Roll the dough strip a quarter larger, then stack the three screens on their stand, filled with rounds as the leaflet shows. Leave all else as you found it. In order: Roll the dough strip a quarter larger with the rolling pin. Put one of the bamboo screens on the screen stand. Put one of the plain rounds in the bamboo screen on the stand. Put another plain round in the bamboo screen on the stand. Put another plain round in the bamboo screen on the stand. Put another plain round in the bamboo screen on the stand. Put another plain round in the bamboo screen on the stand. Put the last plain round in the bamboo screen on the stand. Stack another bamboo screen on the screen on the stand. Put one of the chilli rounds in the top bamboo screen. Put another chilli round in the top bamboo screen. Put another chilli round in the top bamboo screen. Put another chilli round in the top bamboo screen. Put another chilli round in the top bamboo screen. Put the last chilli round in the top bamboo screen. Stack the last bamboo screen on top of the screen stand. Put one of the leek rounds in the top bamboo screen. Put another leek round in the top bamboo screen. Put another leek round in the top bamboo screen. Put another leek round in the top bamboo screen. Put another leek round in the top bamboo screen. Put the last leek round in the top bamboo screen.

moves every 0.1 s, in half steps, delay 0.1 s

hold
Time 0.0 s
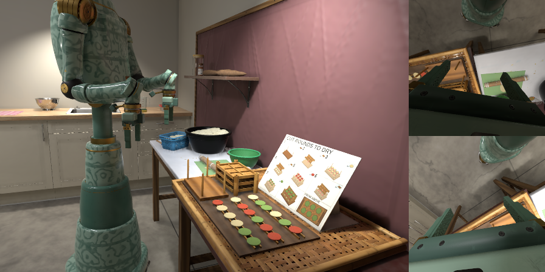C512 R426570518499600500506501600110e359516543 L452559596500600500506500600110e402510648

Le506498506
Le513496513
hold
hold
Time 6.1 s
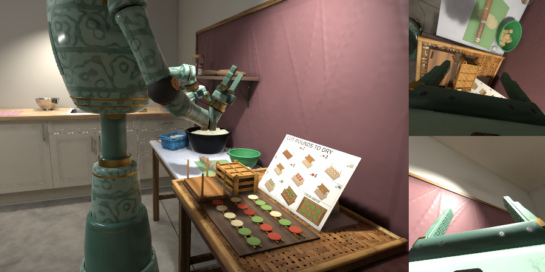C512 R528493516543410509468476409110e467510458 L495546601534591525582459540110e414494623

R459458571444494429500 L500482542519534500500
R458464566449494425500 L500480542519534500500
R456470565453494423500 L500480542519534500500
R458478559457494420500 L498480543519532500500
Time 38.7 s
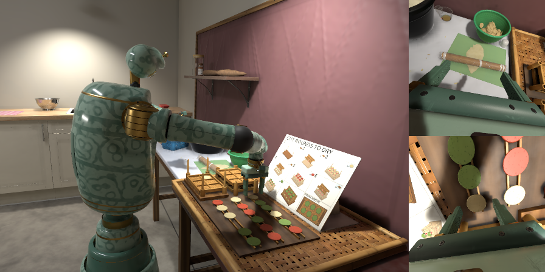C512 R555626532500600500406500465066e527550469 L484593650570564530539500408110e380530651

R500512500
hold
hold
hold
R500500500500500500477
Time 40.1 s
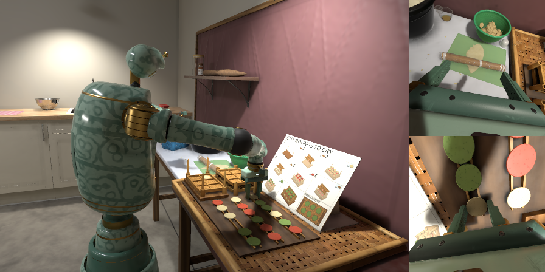C512 R555628532500600500406500465043e527551469 L484593650570564530539500408110e380530651

R497406501
R497394501
R491396504
R466416517
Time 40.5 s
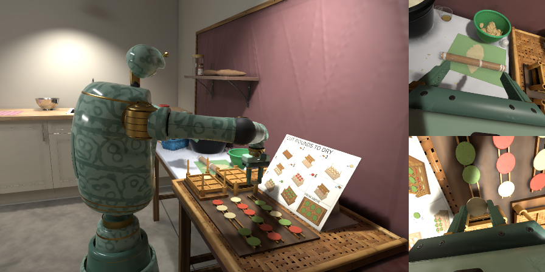C512 R555607532500600500406500465043e528537466 L484593650570564530539500408110e380530651

R441438532
R420468543
R408490548
R406500548
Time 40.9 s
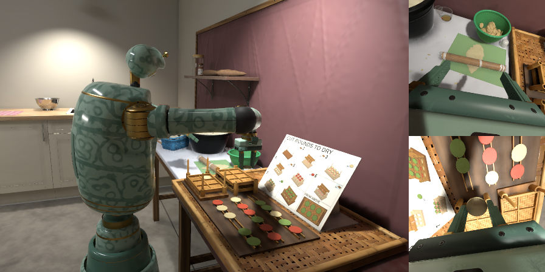C512 R542596539500600500406500465043e528533469 L484593650570564530539500408110e380530651

R406500548
R405500550
R402500551500500500500
R404500552
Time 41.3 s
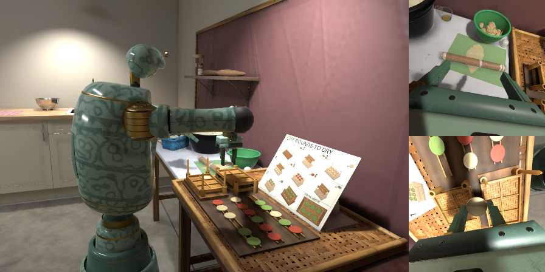C512 R522596550500600500406500465043e527534479 L484593650570564530539500408110e380530651

R405500550500500500500
R407504549e479502569
R407512549
R419534542
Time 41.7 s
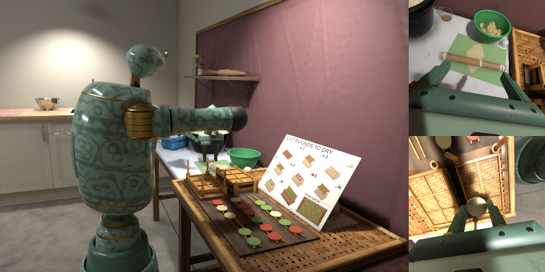C512 R502597561501600500406500465043e522535494 L484593650570564531539501408110e380530651

R430558535
R453582523
R474592512
R491576504
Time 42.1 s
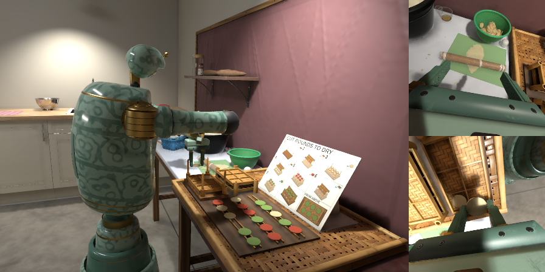C512 R490611567500600499406500465043e518546502 L484593650570564530539500408110e380530651

R498552499
R501524498
R501508498
hold
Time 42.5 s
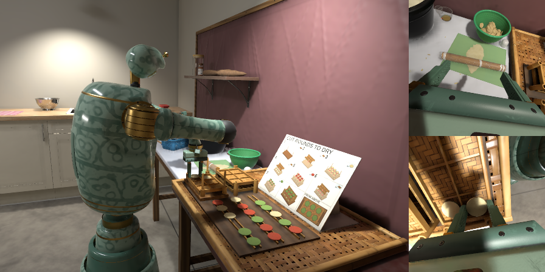C512 R489620568500600500406500465043e517550503 L484593650570564530539500408110e380530651

hold
R500500500500500500523
hold
hold
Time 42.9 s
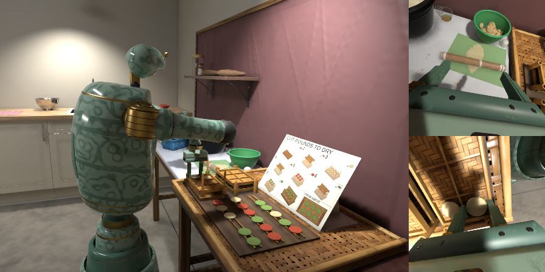C512 R489620568500600500406500465061e517550502 L484593650570564530539500408110e380530651

hold
hold
hold
R498470499
R501438498
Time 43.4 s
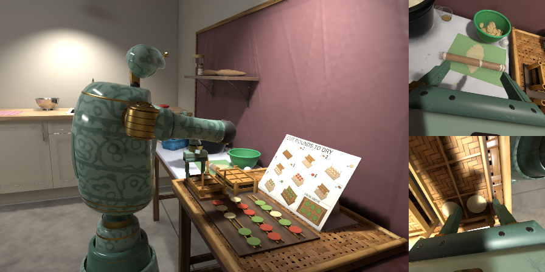C512 R489620568500600500406500465066e517550503 L484593650570564530539500408110e380530651

R510414492
R521410480
R539422463
R555442447
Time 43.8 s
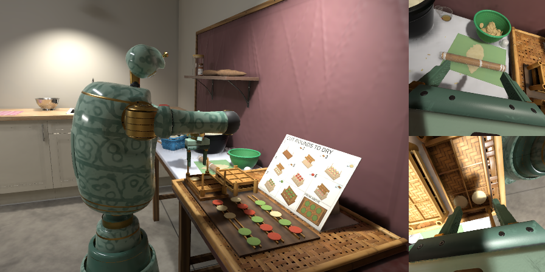C512 R492602565500600500406500465066e520541500 L484593650570564530539500408110e380530651

R568466434
R575484426
R578496425
R577498427
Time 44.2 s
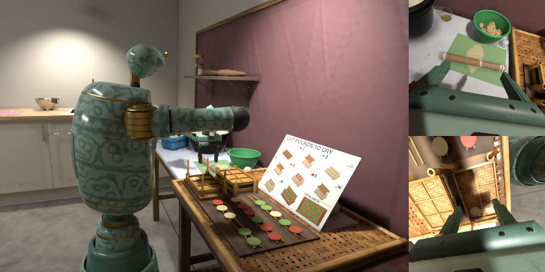C512 R509596549500600500406500465066e527534479 L484593650570564530539500408110e380530651

R577500427
R577500427
R576502429
R576510429
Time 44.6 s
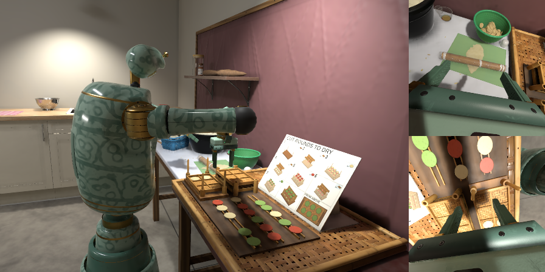C512 R525596534500600500406500465066e528533462 L484593650570564530539500408110e380530651

R561536441
R545566457
R524590475
R511596490
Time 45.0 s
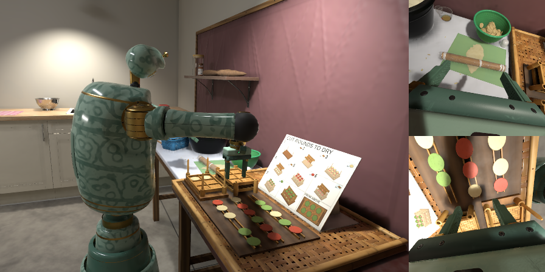C512 R535609524500600500406500465066e527539454 L484593650570564530539500408110e380530651

R500584500500500500500
R497564501
R498534499
R498510499
